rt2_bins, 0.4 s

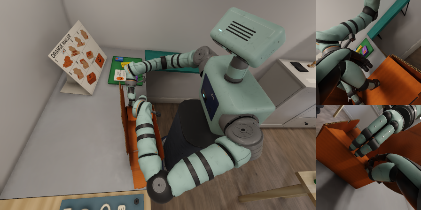R 478 -97 826, 8 21 -97, -1 98 21, 0, tips 27 65 80, 24 92 102, 5 34 53. L 413 -80 854, -1 -24 -97, -3 97 -24, 31, tips 13 -18 104, 18 -61 105, 4 -61 105. Base. Camera 454 410 1486, -16 -61 -78, -99 7 14

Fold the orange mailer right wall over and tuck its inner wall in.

0 128 128 129 128 128 128 255 128 128 128 127 129 127 128 128 128 127 127 101 128 128 130 157 128 128 128 128 128 128 128 128 128 128 128 128
